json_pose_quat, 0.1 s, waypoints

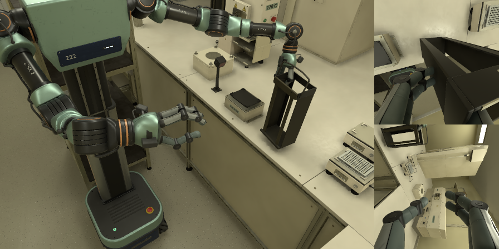R 696 67 561, 29 95 -15, 8 13 99, 33, tips 0 -25 146, 12 24 147, -12 25 146. L 444 714 293, 25 -23 -94, 94 -19 29, 0, tips 0 7 145, 12 -11 146, -12 -8 146. Camera 1095 -219 1008, -62 41 -67, 55 84 0
{"right": {"position": [0.696, 0.067, 0.561], "rotation": [0.085, 0.126, 0.747, 0.647], "gripper": 0.033, "thumb": [0.000, -0.025, 0.146], "index": [0.012, 0.024, 0.147], "middle": [-0.012, 0.025, 0.146]}, "left": {"position": [0.444, 0.714, 0.293], "rotation": [0.170, 0.771, 0.613, 0.025], "gripper": 0.000, "thumb": [0.000, 0.007, 0.145], "index": [0.012, -0.011, 0.146], "middle": [-0.012, -0.008, 0.146]}}

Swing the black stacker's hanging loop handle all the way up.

{"right": {"position": [0.696, 0.065, 0.562], "rotation": [0.088, 0.126, 0.744, 0.651], "thumb": [0.000, -0.026, 0.145], "index": [0.012, 0.025, 0.147]}, "left": {"position": [0.384, 0.726, 0.270], "rotation": [0.180, 0.745, 0.642, 0.039], "thumb": [0.000, -0.015, 0.132], "index": [0.012, 0.013, 0.133], "middle": [-0.012, 0.006, 0.140]}}
